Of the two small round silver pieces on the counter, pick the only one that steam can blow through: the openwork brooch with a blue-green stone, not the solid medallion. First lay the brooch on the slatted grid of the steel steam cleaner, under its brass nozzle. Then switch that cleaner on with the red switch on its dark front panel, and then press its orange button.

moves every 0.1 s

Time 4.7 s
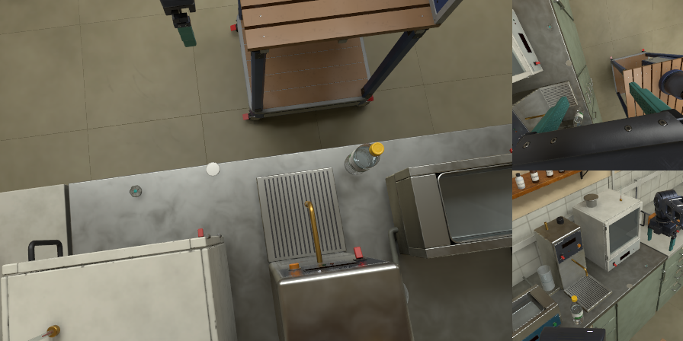C581 R470655348500600500486500599110e515594465

R500500500500500500497
R495507496499497501500
R489519489497492502494
R481532482494486504500
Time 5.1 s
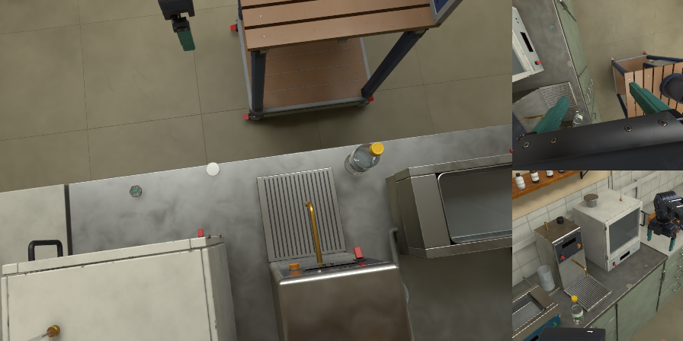C581 R468659346499600498482501598104e514594464

R475542476493482506490
R472546473491480507500
R471549472491479507496
R471549471491479507500
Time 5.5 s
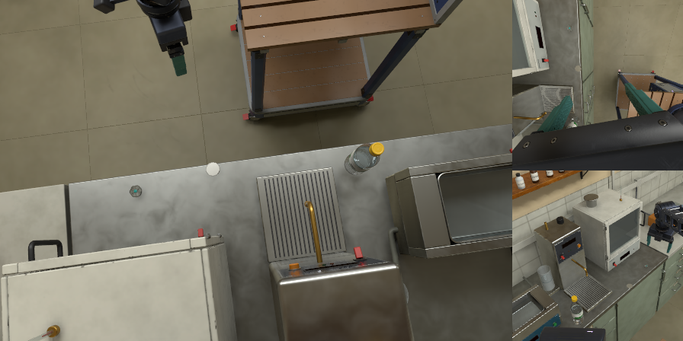C581 R459674338493599488460508591096e511595459

R471550471491479507496
R472549470491478507500
R471550471491478507497
R471549471490478507500
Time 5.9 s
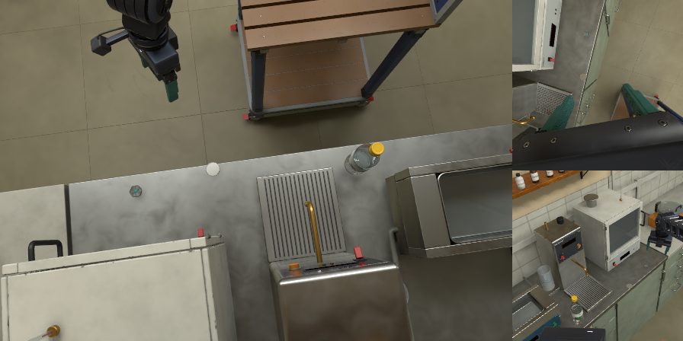C581 R450690328490597477438513578089e506598452

R471549471490479507496
R472549471490479507500
R472549471491479507496
R472549471491478507500
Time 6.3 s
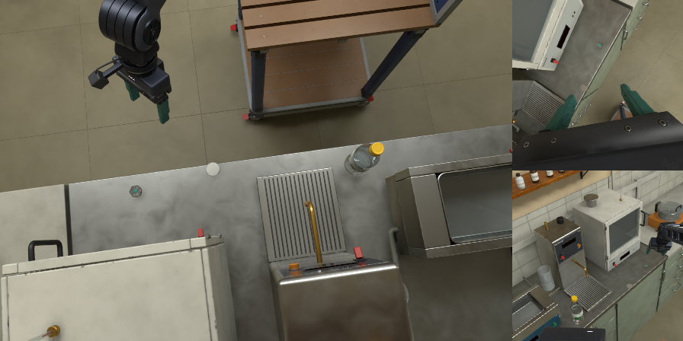C581 R441706318491593465421514559081e498602444

R472549471491478507496
R472549471490478507500
R472549471491479507497
R472549471490479506500
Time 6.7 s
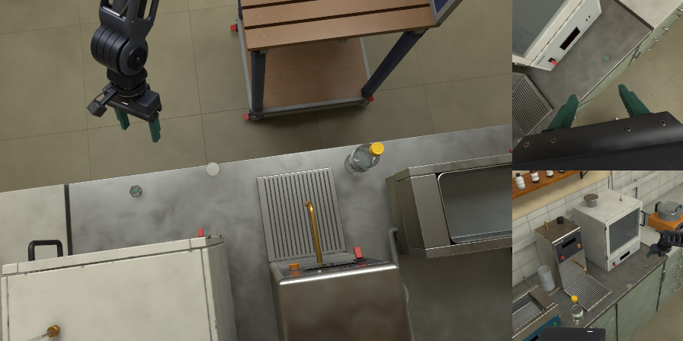C581 R432722309494588454408512537074e484609437

R473549471491479506496
R473549472490478506500
R473548472490478507496
R473548472490478507500
